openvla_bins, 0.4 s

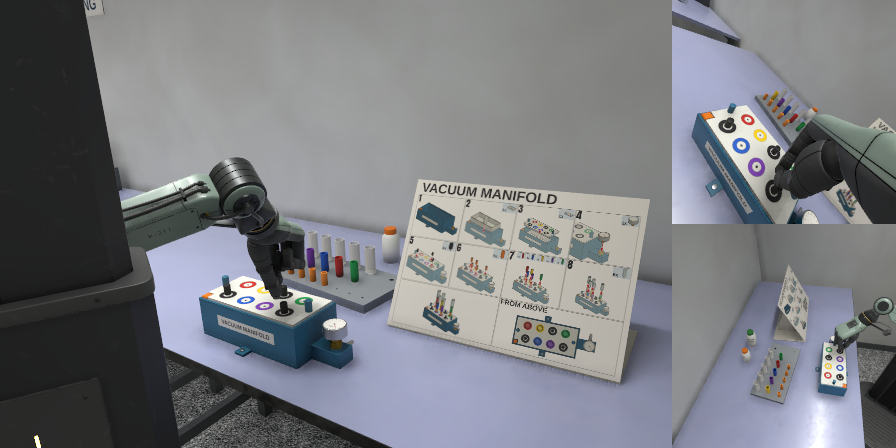R -106 114 1024, 8 93 37, 29 -37 88, 0, tips 19 50 148, 23 63 151, 8 54 76, -13 51 68. Base. Camera 545, -6 -95 -31

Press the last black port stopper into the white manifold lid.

87 113 156 125 77 111 0 127 125 129 127 131 130 128 128 129 128 128 128 128 128 128
